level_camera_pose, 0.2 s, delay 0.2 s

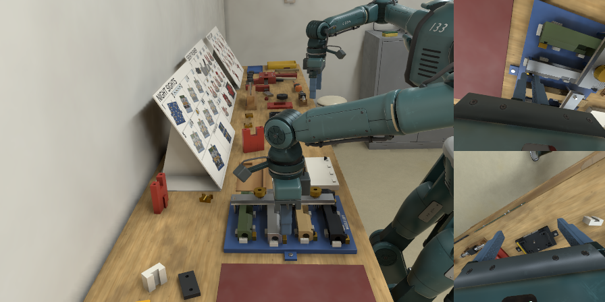R 295 388 1364, 0 100 0, -36 0 -93, 110. L 91 462 656, 0 100 2, 5 -2 100, 13. Base. Camera 510, -2 41 91, 100 6 0
R574597591500600500464500407110 L523615414500600502505498600013 B500500500

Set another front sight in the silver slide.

L523615414501599513505486599009
